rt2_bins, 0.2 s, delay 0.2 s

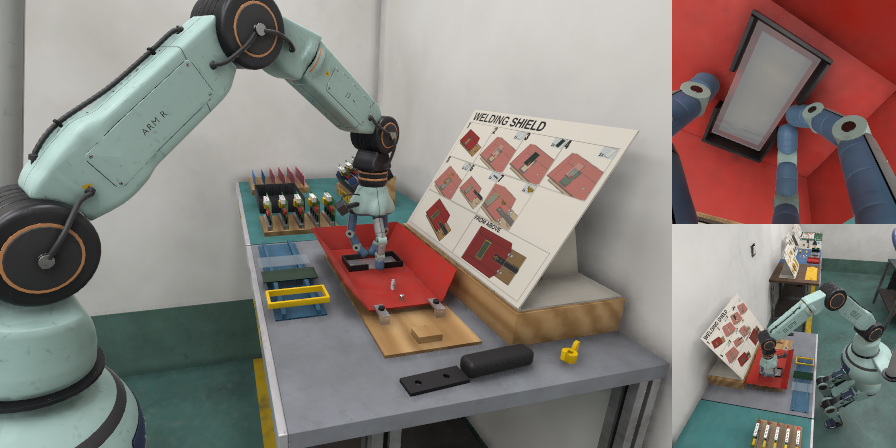R 532 133 35, -1 -1 -100, 27 96 -1, 42, tips 0 -65 147, 9 5 146, -8 8 145. Base. Camera 29 -589 390, 48 82 -32, 87 -50 1

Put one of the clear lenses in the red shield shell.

0 124 130 144 128 128 128 166 128 128 128 128 128 127 134 125 126 128 128 128
